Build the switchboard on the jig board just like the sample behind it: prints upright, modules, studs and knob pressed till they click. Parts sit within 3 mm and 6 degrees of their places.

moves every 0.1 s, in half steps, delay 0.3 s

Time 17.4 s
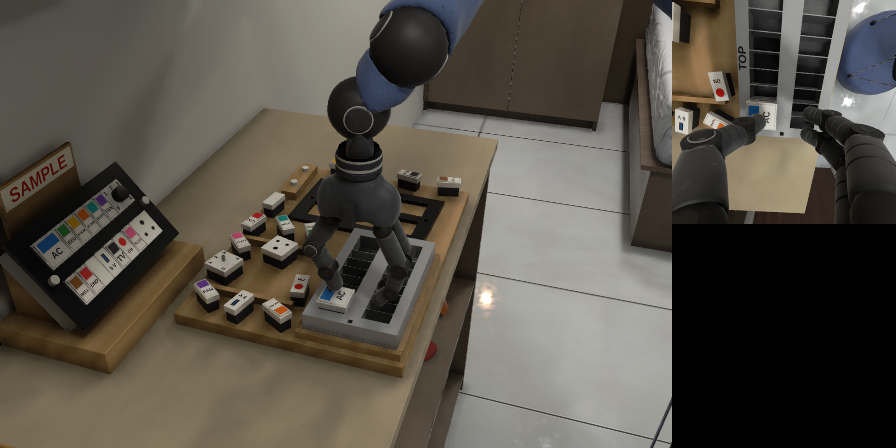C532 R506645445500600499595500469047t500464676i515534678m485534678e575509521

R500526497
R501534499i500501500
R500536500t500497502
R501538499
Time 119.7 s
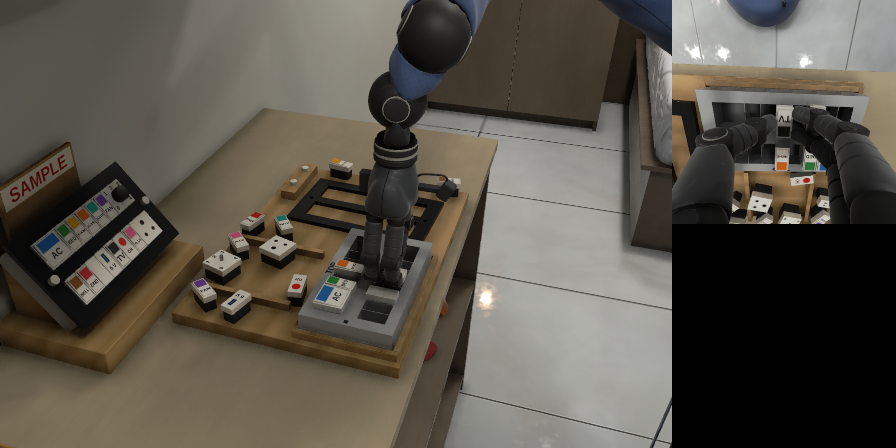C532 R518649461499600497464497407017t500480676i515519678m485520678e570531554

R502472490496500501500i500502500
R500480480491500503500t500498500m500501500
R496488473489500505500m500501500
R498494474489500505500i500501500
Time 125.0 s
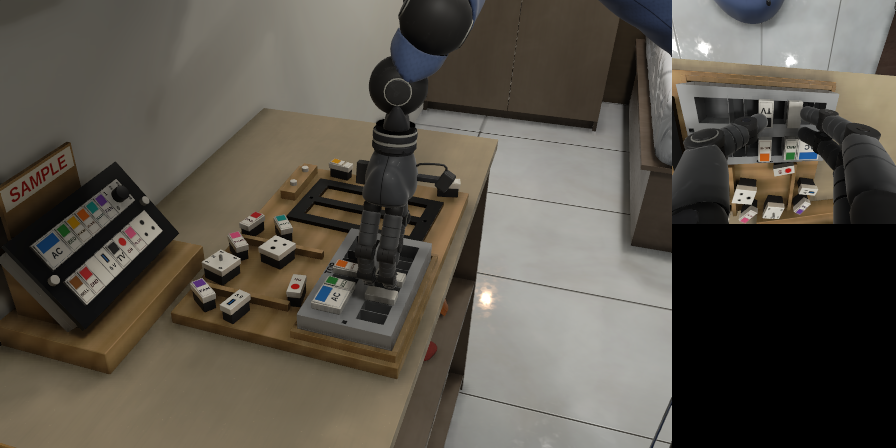C532 R513643456496599487472486405050t500462677i515535678m485534678e572530558

R399498534507440504500e480492444
R399498534508438506500e477492433
R400498532508438506500e476492423
R400496532508440506500e473494415
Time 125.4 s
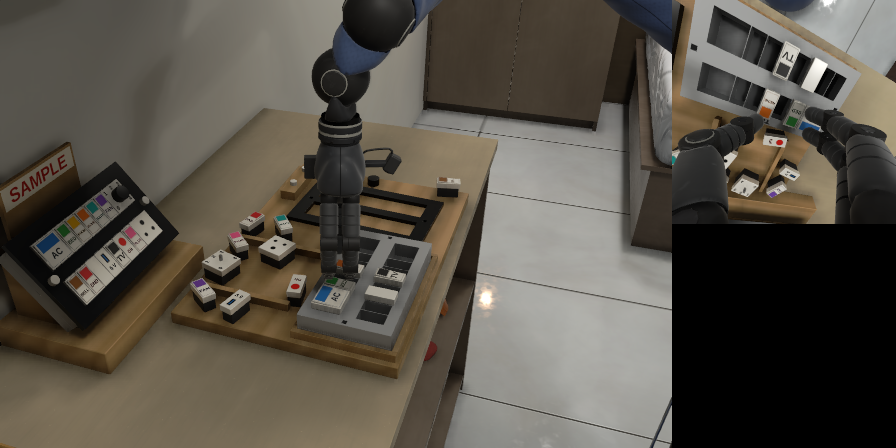C532 R496643462498599488507488401052t500462677i515537678m485537678e570529552

R399498534510440504500e472500405
R405498531510444504500e468514406
R415498527508450503500e463532424
R436502520508462503500e463544447
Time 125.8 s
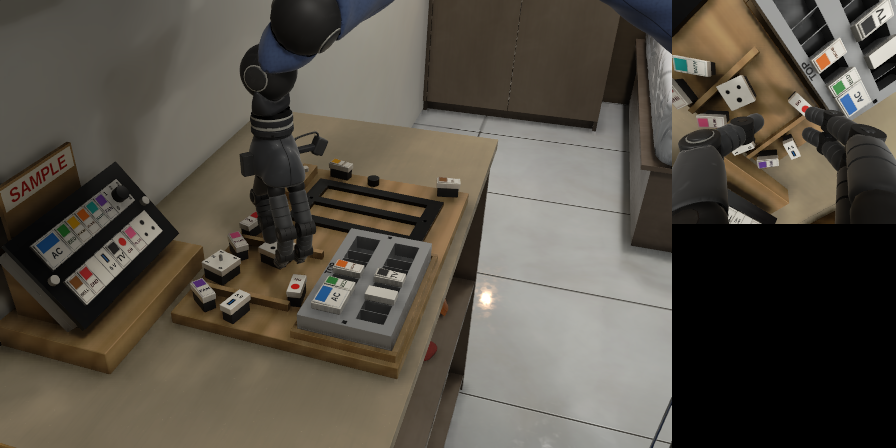C532 R470643471501600494556494417052t500462677i515537678m485537678e563526530

R463512511506478503500e471540473
R486520503503490503500e480532491
R497520500e486528503
R503516497e486528505
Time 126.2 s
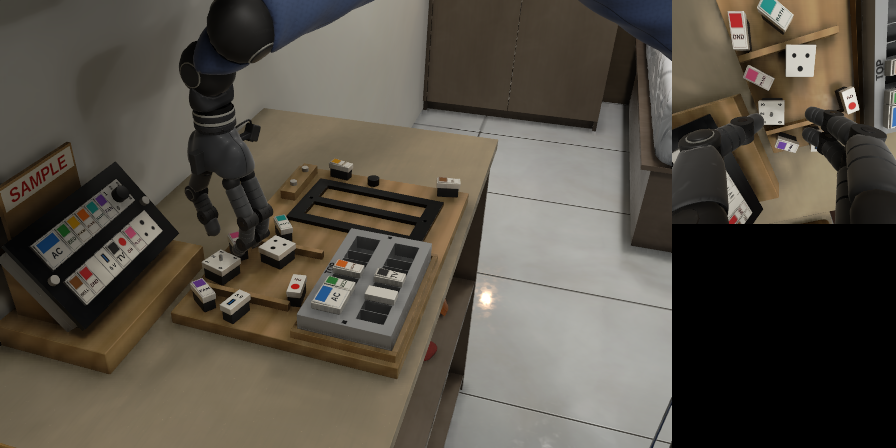C532 R455643477501600499579498439052t500462677i515537678m485537678e558531519

R503506497e487524504
Re489520503
R501500499
hold
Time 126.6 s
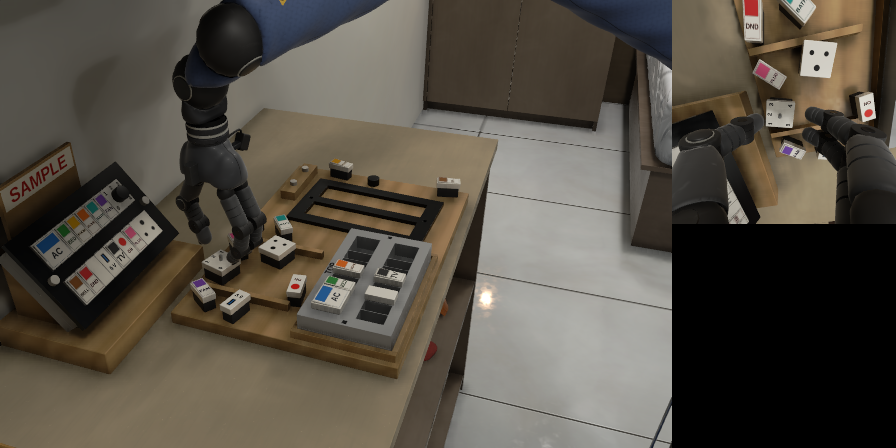C532 R452647477500600500582500443052t500462677i515537678m485537678e555537520

R503498497
hold
hold
R499502501
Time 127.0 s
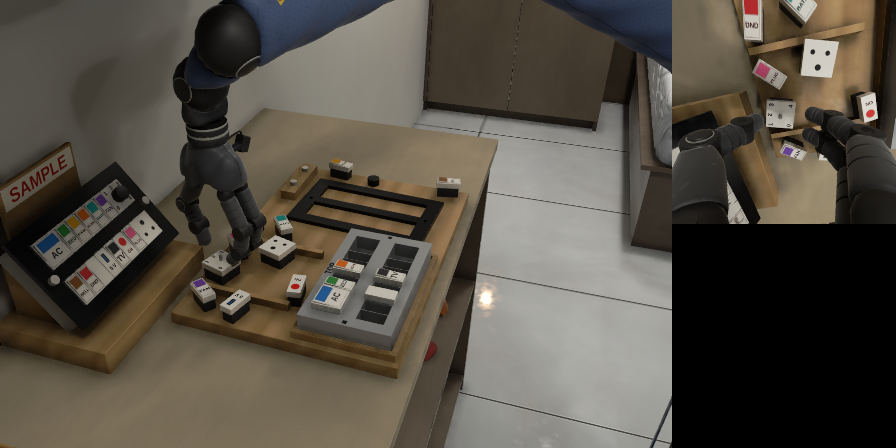C532 R452648477500600500582500443052t500462677i515537678m485537678e555538521

R496510501500502500500
R496522501
R497530500t500505500i500495500m500496500
R501526499t500506500m500495500
R503518497i500495500m500495500
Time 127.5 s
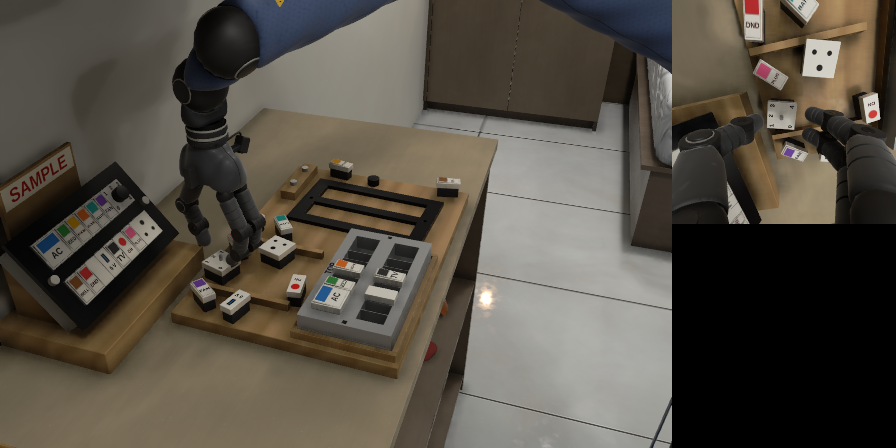C532 R452650478500600500581500442052t500462677i515537678m485537678e554540521

R503508497t500506500i500495500m500495500
Rt500500499i500495500m500495500
R501498499t500504499i500498500m500498500
Rt500507498i500497499m500497499
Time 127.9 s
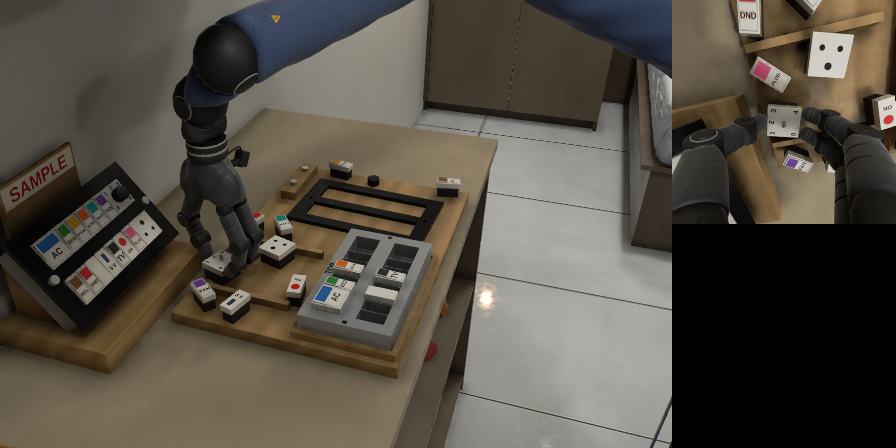C532 R451655478500600500581500442043t500467677i515533678m485533678e553542522

Rt500510497i500495498m500496498
hold
Rt500509498i500493498m500494498
Rm500493499
R503496497
R503484497
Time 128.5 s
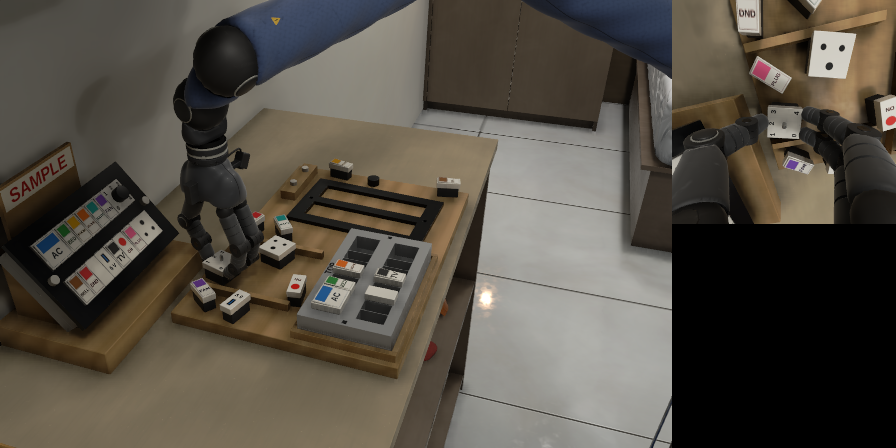C532 R451655478500600500581500442041t500468676i515532678m485532678e553543522

R504470499
R520446500500498500500
R541430502500496500500
R569442508500492500500
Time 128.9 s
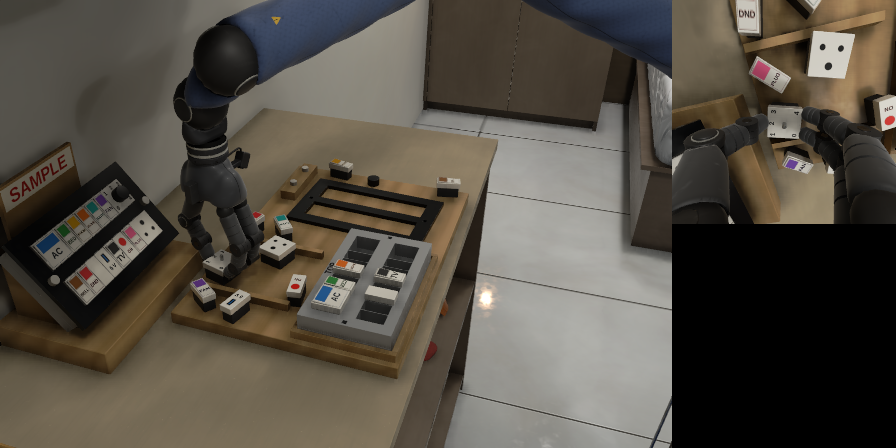C532 R451653478500600500581500442040t500468676i515531678m485531678e553541522

R592468509501488499500e541454560
R603488512501486499500e544460566
R607496510500484497500e544470571
R607498510499484499500e544478571
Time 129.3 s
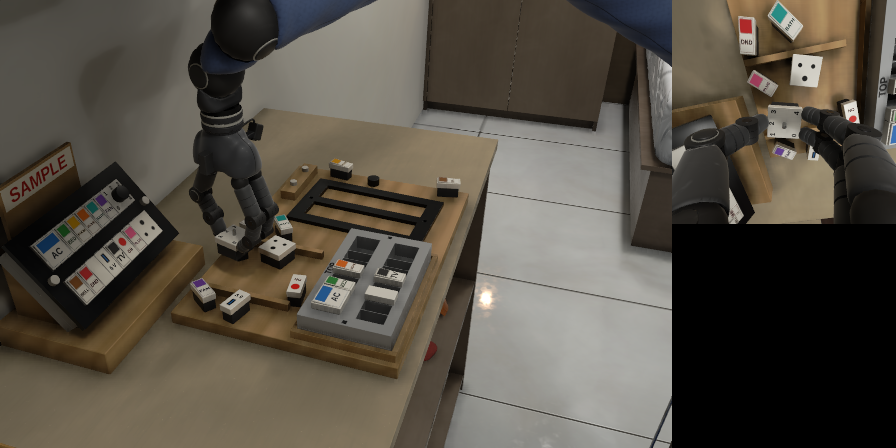C532 R463642480499600500584500446040t500468676i515531678m485531678e562529532

R607498510499486499500e543480567
R610498510500486497500
R604498510500486497500
R585498507500488497500
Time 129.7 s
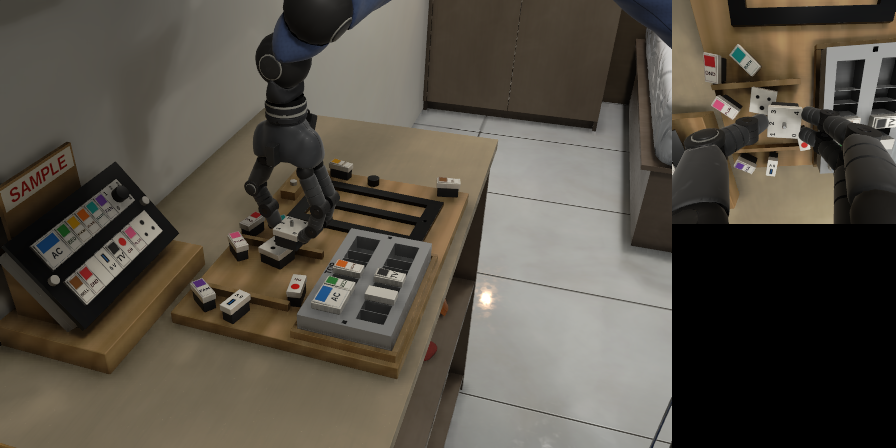C532 R486641482499600500590501456040t500468676i515531678m485531678e574522549

R564500505500492497500
R535506502500494497500e511498514
R514508500
R503506497
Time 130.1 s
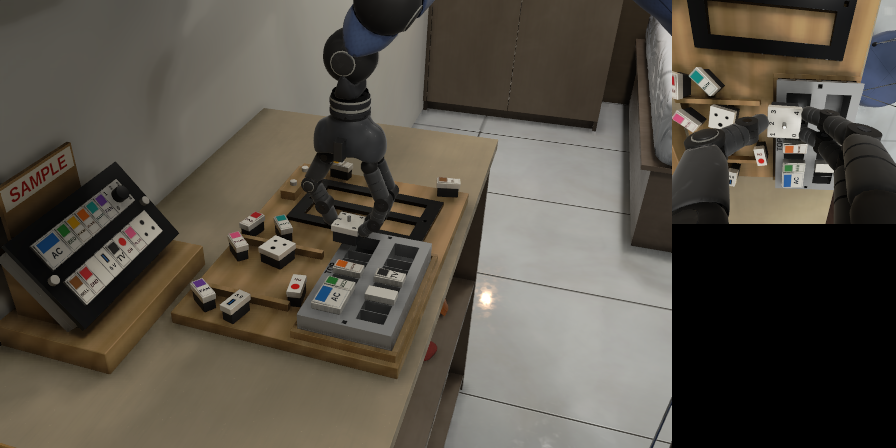C532 R506641484499600500594501465040t500468676i515531678m485531678e582519560

R503504497
hold
R501498499
hold
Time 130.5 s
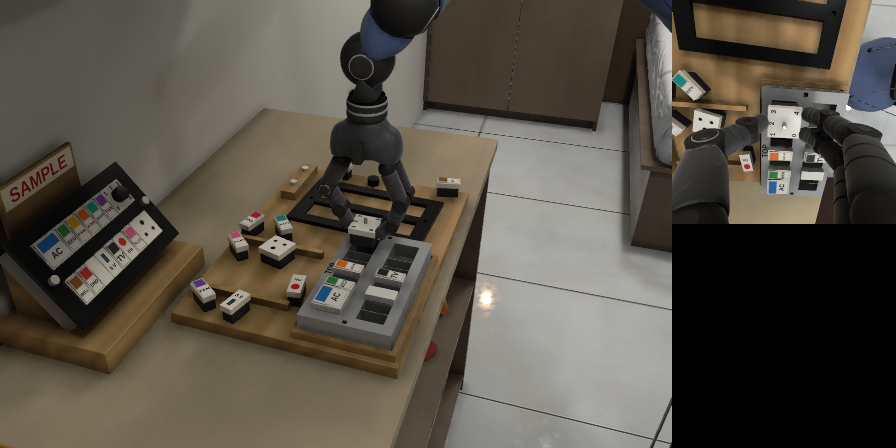C532 R509643485500600500594500466040t500468676i515531678m485531678e582519560

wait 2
R500500497t500512497i500490498m500490498
R500504497497502500500t500514496i500489497m500489497
R500510497
R500516500
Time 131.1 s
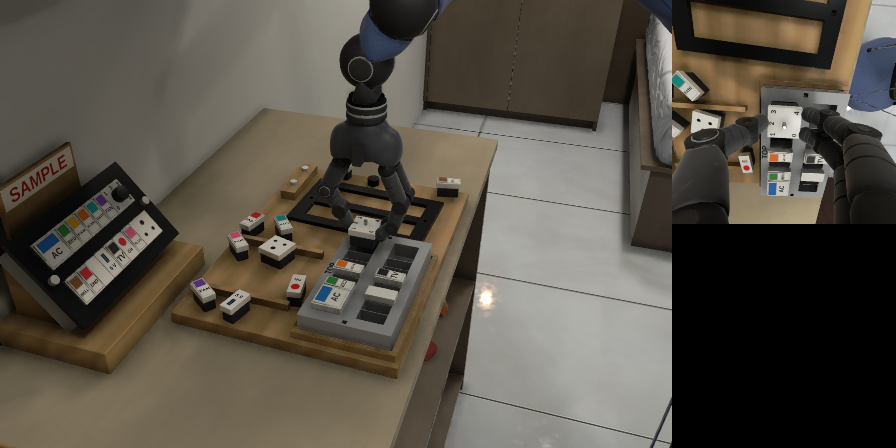C532 R509643485500600500594500466040t500468676i515531678m485531678e582519560

R501518499
R503516497
R503510497
R500504497
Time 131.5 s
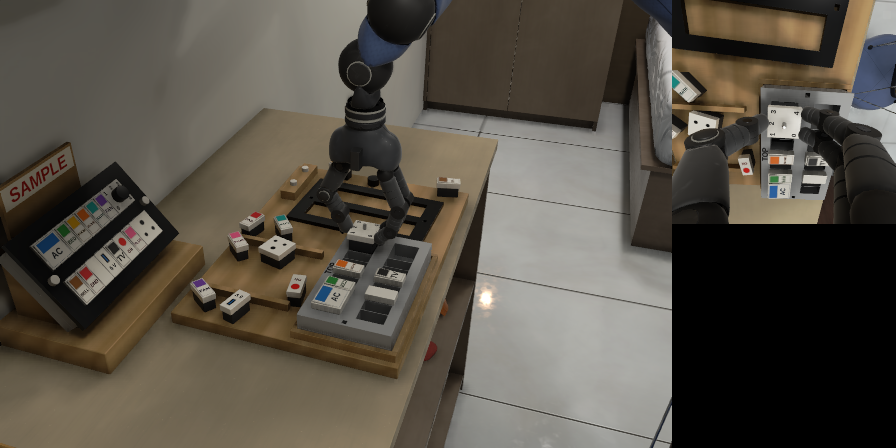C532 R509647485500600499594499466040t500469676i515531678m485531678e580522561

R500500497
hold
hold
Rt500510497i500492498m500492498
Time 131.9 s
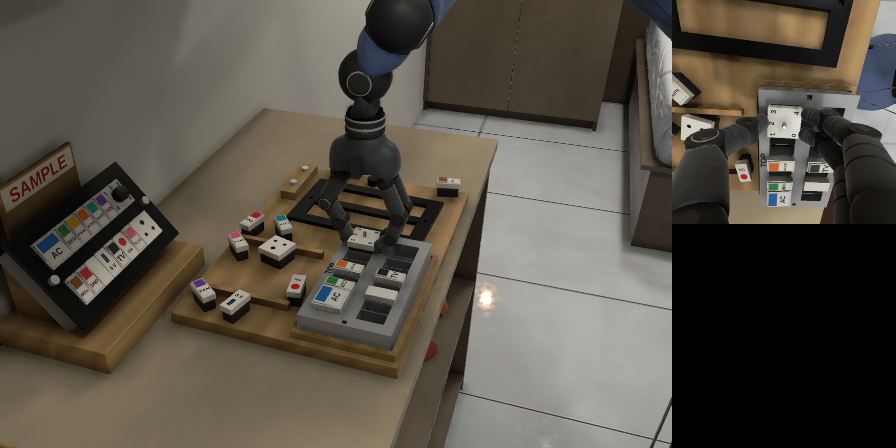C532 R509649485500600499594499465040t500469676i515531678m485531678e579523562

Rt500504499i500497499m500497499
Rt500499500i500501500m500501500
Rt500498500i500502500m500502500
Rt500497500i500503500m500503500
Ri500502500m500502500
R501496499
R501488499t500499500
R501478499
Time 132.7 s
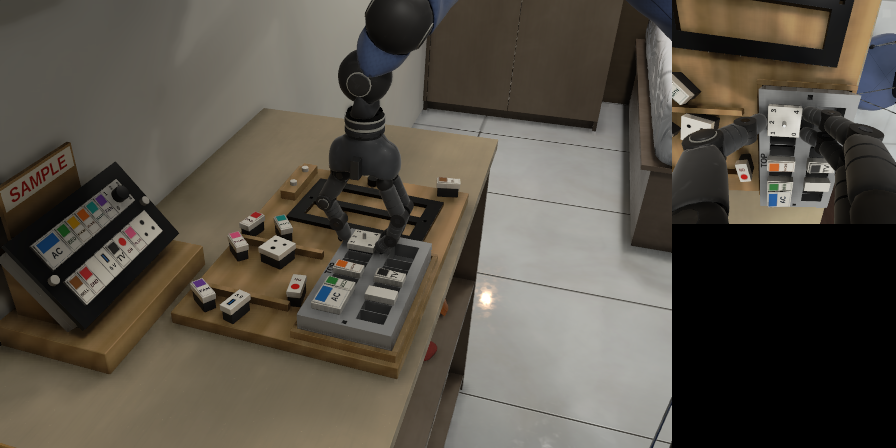C532 R509649485500600499594499466046t500466677i515534678m485534678e579523562

R499470499
R491470503
R479480507
R466492511503500500500e490498481
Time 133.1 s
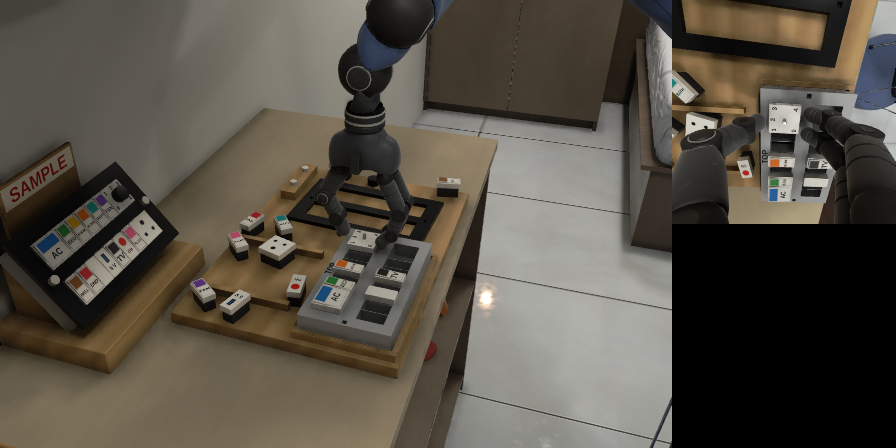C532 R509646485500600498594499466047t500464677i515534678m485534678e580522562

R467498509
R477498505
R491502503
R500508500
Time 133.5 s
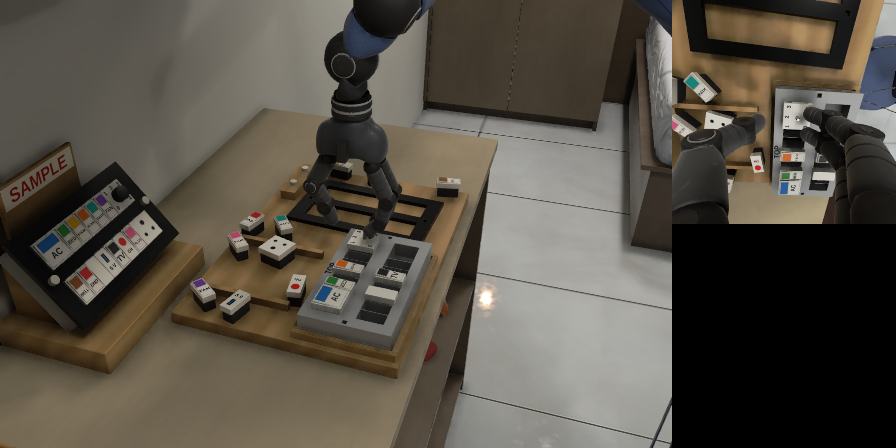C532 R503643487500600499594499465047t500464677i515534678m485534678e580521560

R503516497
R503522497
R503526497
R504526499
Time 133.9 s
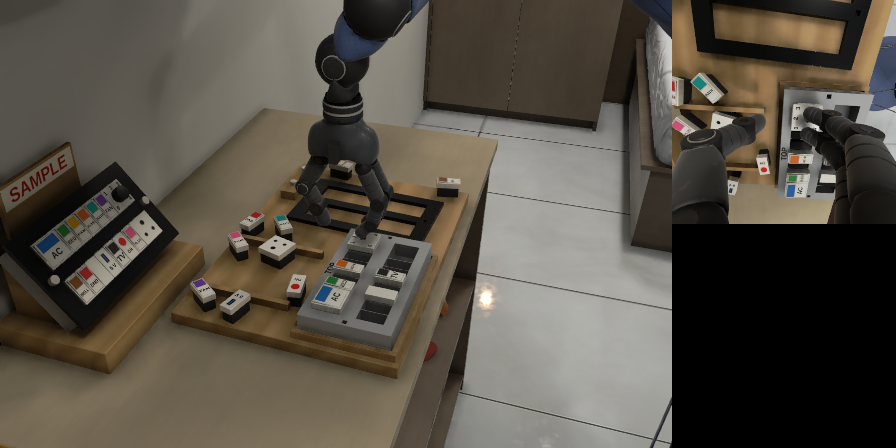C532 R501645488500600500594500466047t500464677i515534678m485534678e579521558

R503528497501500501500
R501530499i500502502m500502502
Ri500503503m500503503
R500524500m500504503
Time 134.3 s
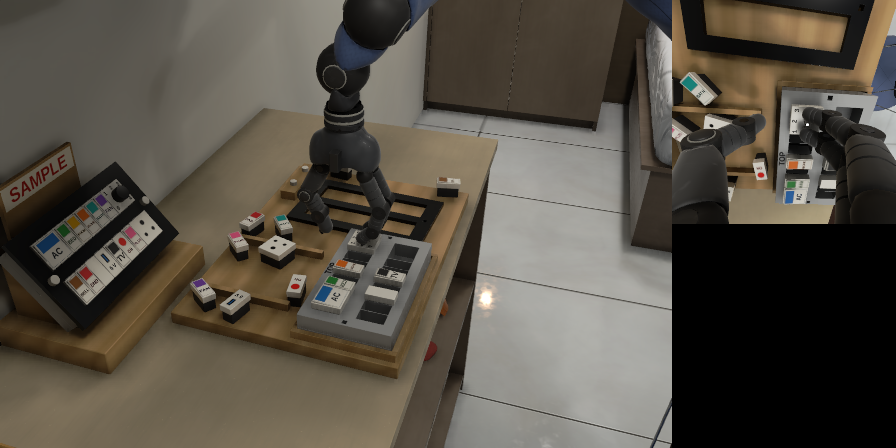C532 R502648488501600499594498466045t500464677i515532676m485532676e577524559

R499512499i500504504m500505504
R497502500
R499498499i500504503m500505503e506492500
R501496499i500503502m500504502
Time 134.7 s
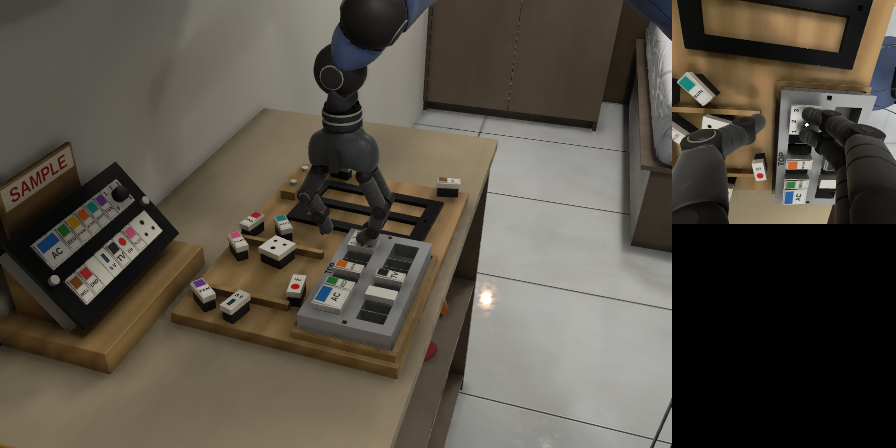C532 R501648488503600499594497466046t500464677i515533677m485533677e577524558

hold
hold
hold
R501486496501498501500t500499500i500503500m500503500
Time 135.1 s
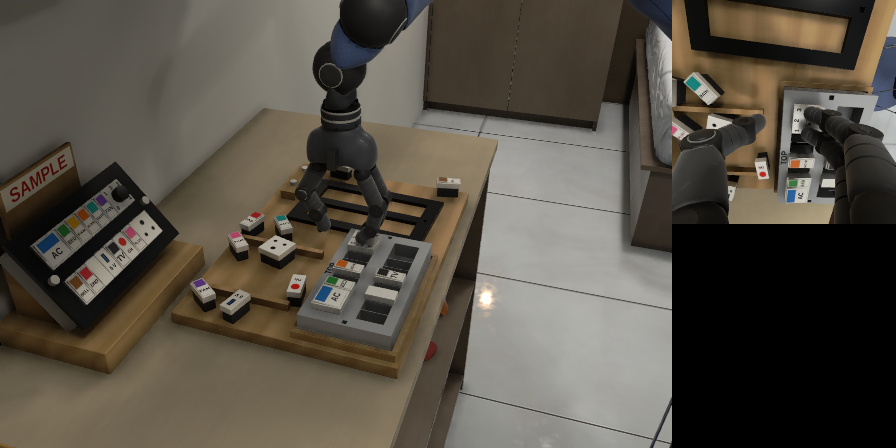C532 R501647488501600500594499466048t500464677i515535679m485535679e578523558

R496474493501494501500
R479474478501478501500i500500499m500500499
R461486463500462500500i500498499m500498499
R440494444500444500500i500498499
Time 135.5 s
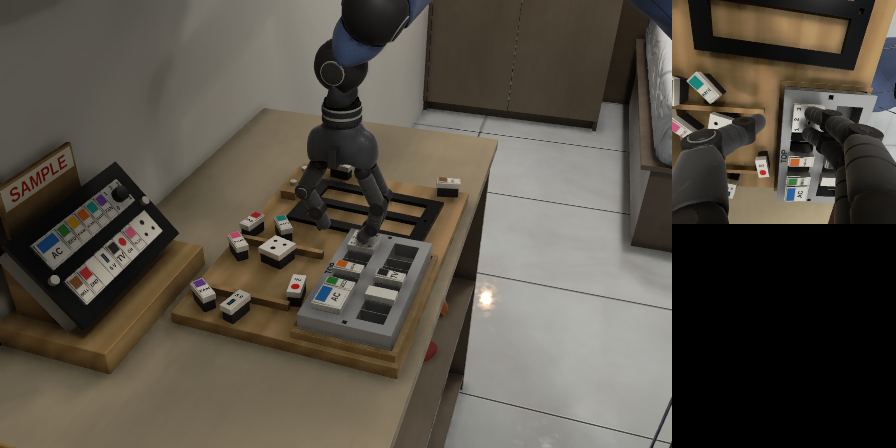C532 R500645488501600500594499467051t500464677i515537680m485538680e578522558

R429498432500430500500e461496402
R423498427499424501500e462496389
R421496426499422501500
R421498429500422503500
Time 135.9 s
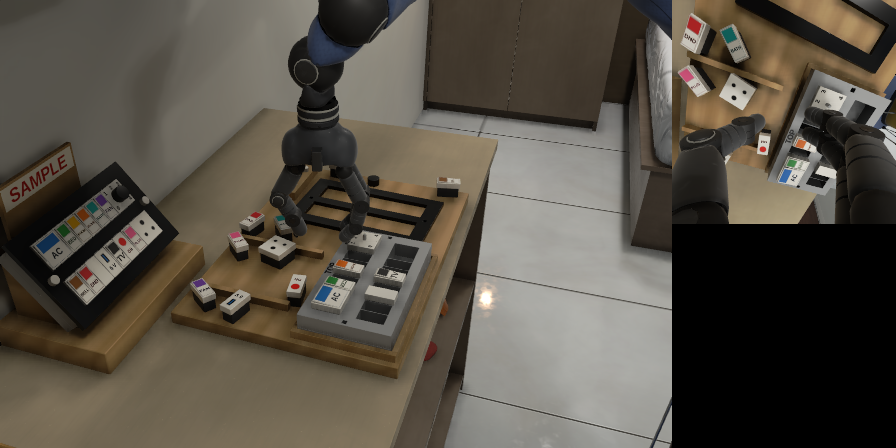C532 R490643479501600500600499501050t500464677i515536679m485536679e574520547

R422498428500422503500
R429498435499430501500e463534413
R443498447497444503500e459550446
R462508467499464504500e467546471
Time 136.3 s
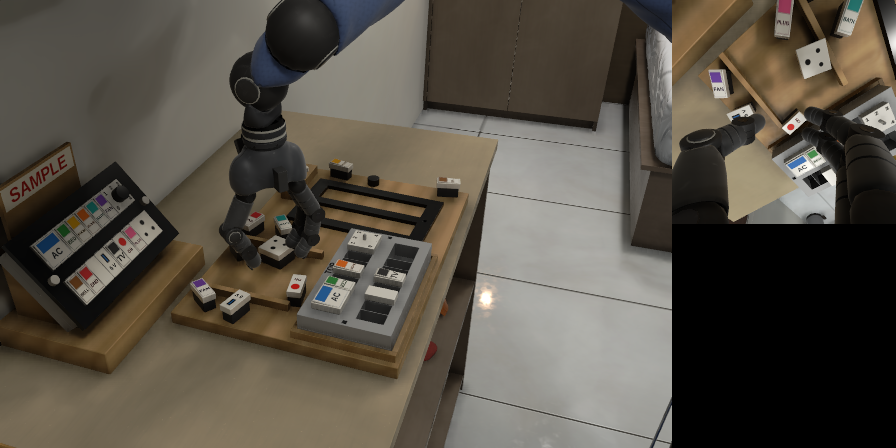C532 R470643461501600501578499563050t500463677i515536678m485536679e565520514

R483518483500482503500e475538488
R496520493e480532502
R501518496e484528507
Re489520505
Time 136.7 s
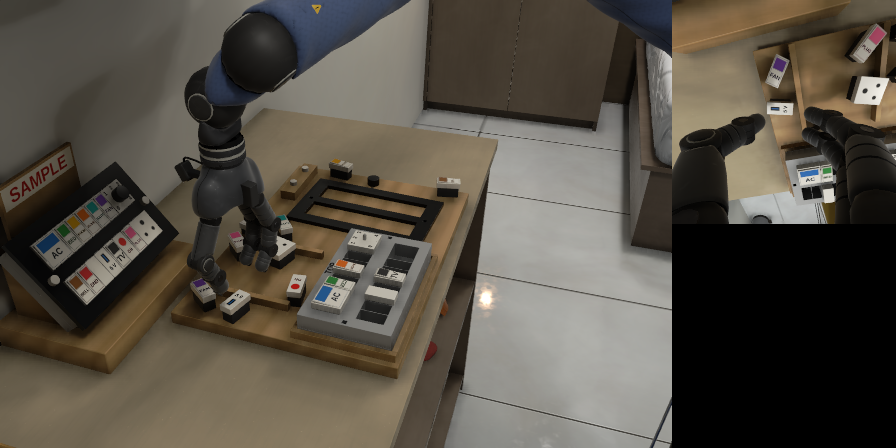C532 R461645453501600500556500583050t500463677i515536678m485536679e559529506

R501502499
hold
hold
hold
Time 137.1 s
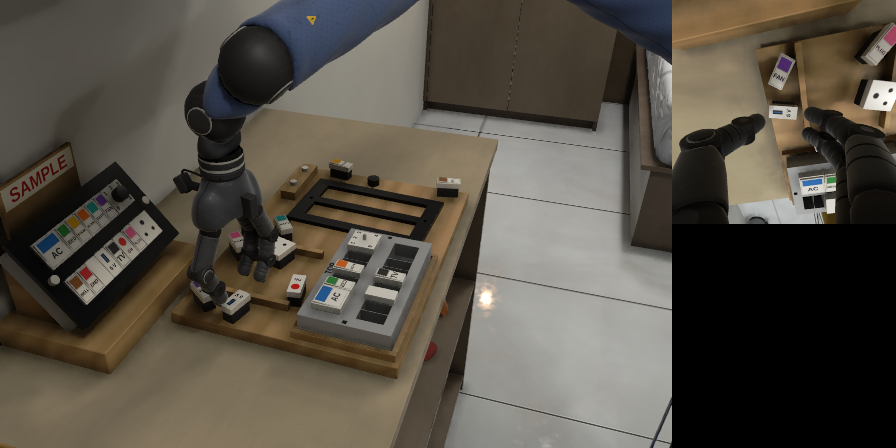C532 R461648453500600500555500583050t500463677i515536678m485536679e557531508

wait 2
R499502499
R497510500
R497522500
R499530499t500504500i500495500m500495500
R501528499t500505500i500494500m500494500
R503518497t500505500m500494500e486526505
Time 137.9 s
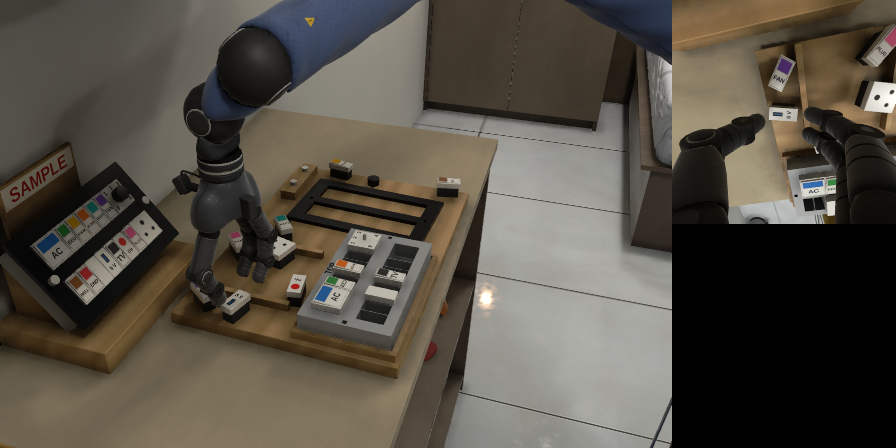C532 R460649453500600500556500583050t500463677i515536678m485536679e556533508

R503506497t500501500i500499500m500499500e489522505
Rt500502499i500498499m500498499
Rt500505498i500495498m500496498
R501500499t500508498i500494498m500494498
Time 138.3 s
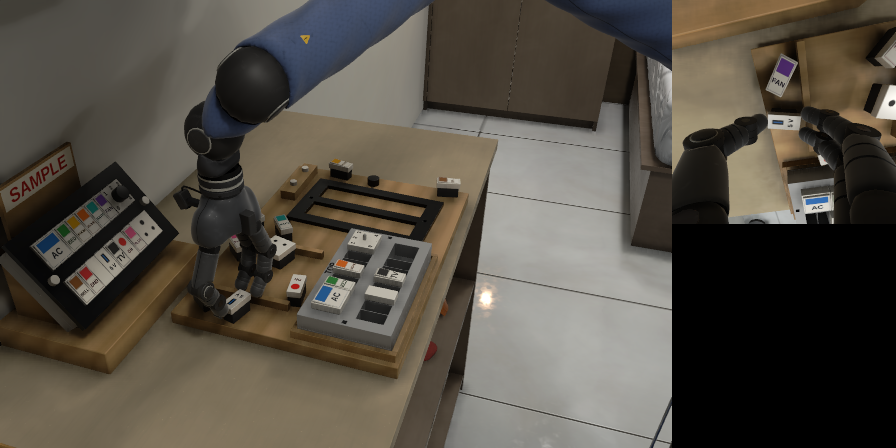C532 R460655453500600500556500583041t500467677i515531679m485531679e554537509

hold
hold
R510488499500506500500
R520472500500512500500
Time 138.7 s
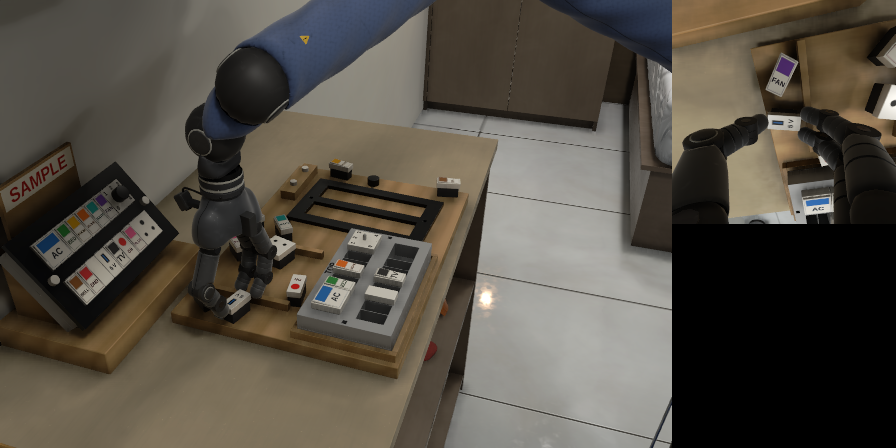C532 R460655453500600500556500583040t500468676i515530678m485530678e554537509

R545444501500528500500
R571424498501548501500
R592432503501562501500
R606456503501570499500
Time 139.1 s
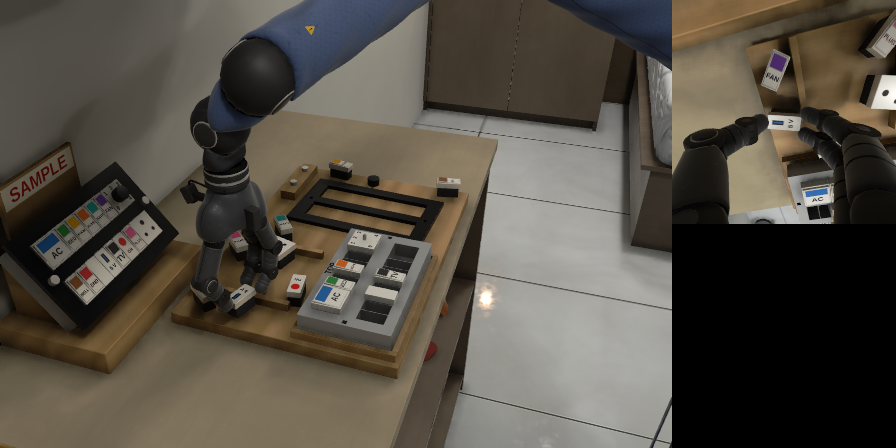C532 R465649453500600500565500576040t500468676i515530678m485530678e556533514

R609480503500574497500e519498574
R609494500500574497500e516506571
R610498502500574497500e513512568
R609498503500572497500e515510561
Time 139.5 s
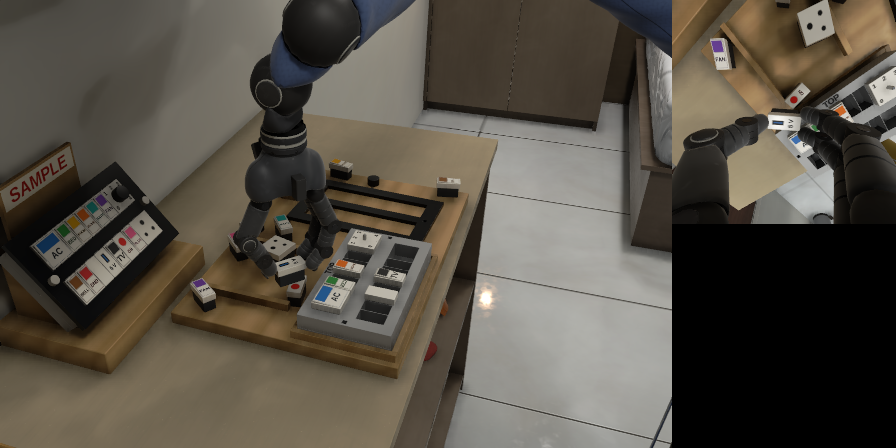C532 R483639454499600500591501541040t500468676i515530678m485530678e562528527

R596498502500564497500e523490541
R579498501500554497500e522484526
R552502499500534497500e508496517
R526506498500516497500e498508510
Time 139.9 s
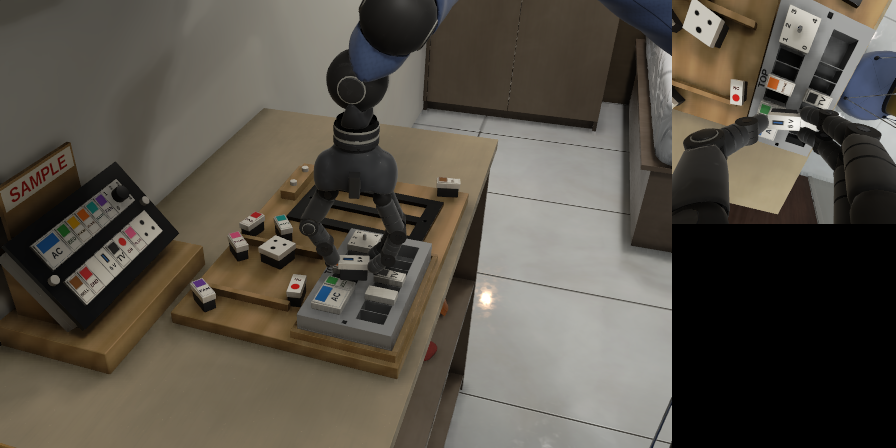C532 R507639455499600500599501488040t500468676i515530678m485530678e567528543

R509510497500506497500e494510503
R503508497
hold
hold
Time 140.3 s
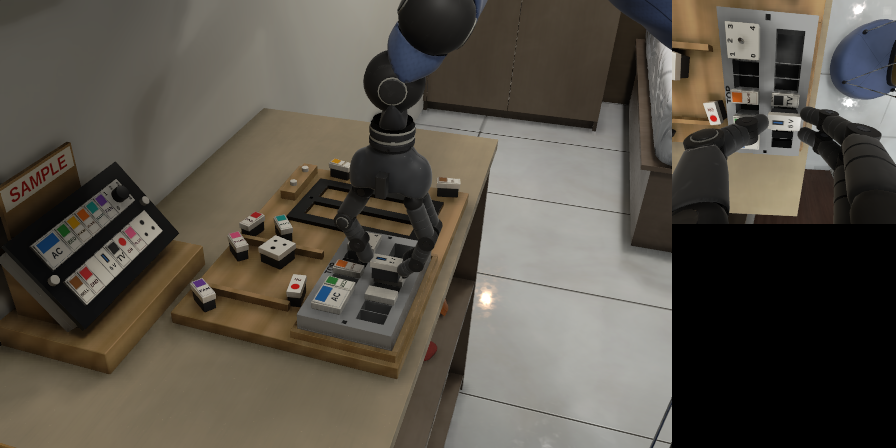C532 R516640455499600500594501466040t500468676i515530678m485530678e570526547

R501498499
hold
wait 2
R501500496t500511497i500491498m500492498
R501504496499500501500t500513496i500490498m500491498
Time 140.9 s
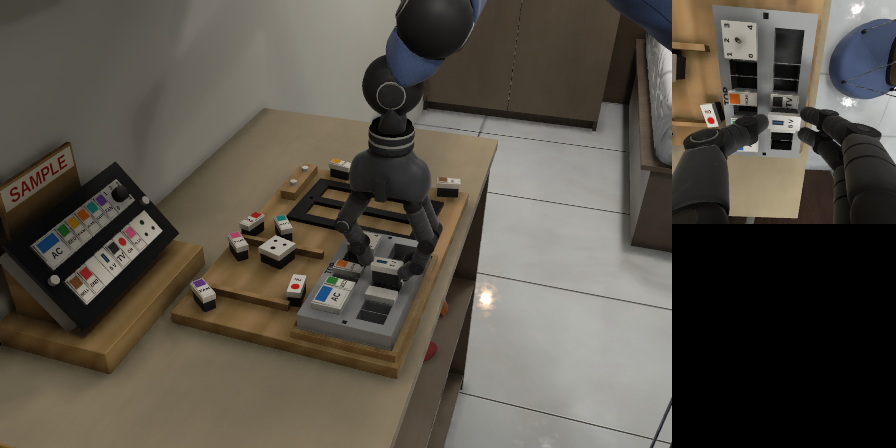C532 R516641456500600500594500466040t500468676i515530678m485530678e569527547

R500510497m500490498
R501514499t500513496i500489498
R501518499
R501518496
R501518496
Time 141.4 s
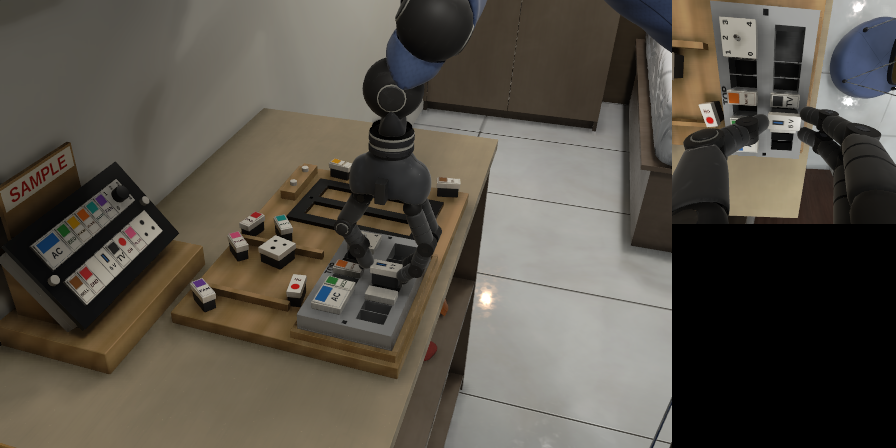C532 R516643455499600499594500466039t500469676i515530678m485530678e569528548

R501516499
R501512499
R501510499
hold
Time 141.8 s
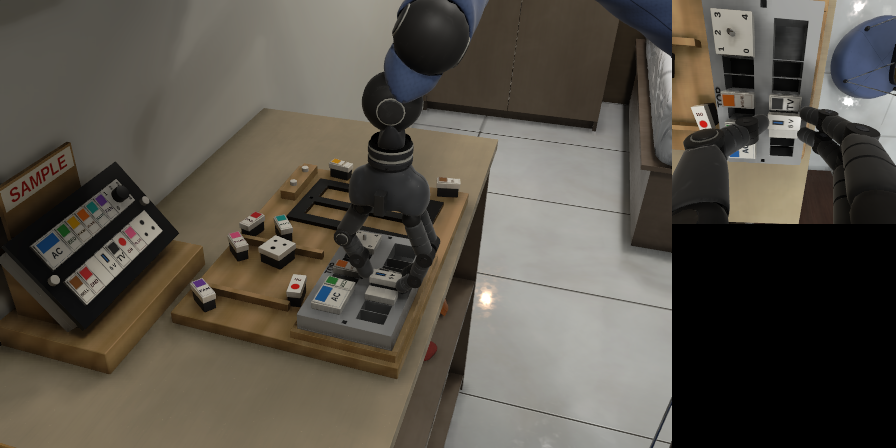C532 R516647455499600499594500466038t500469676i515530678m485530678e567531548

hold
hold
Rt500507499i500495499m500495499
R503496497t500501500i500499500m500499500
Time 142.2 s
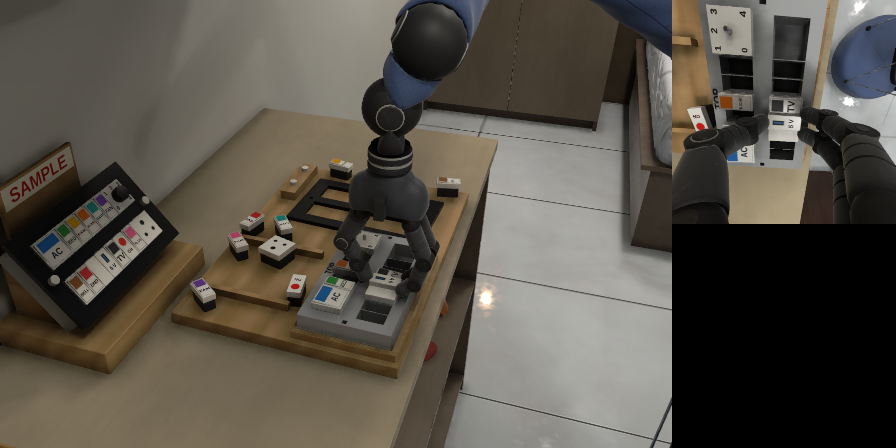C532 R516649455499600499594500466038t500469676i515530678m485530678e567531548

R503490497t500499500i500501500m500502500
R503484497t500498500i500503500m500503500
R507478496m500503500
R514478495t500498500i500503500
R528486489m500502500
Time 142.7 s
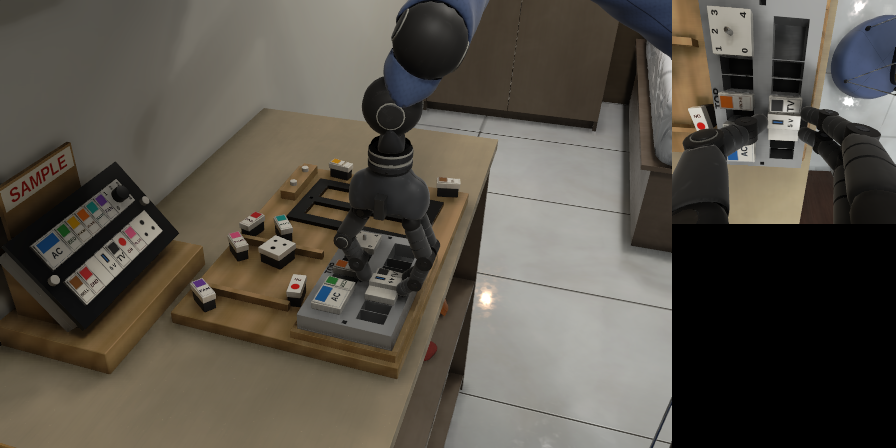C532 R516648455500600499594500466041t500467676i515531678m485531678e567531548

R541492485t500498500e506492497
R538496485501500499500
R528498489
R516504493
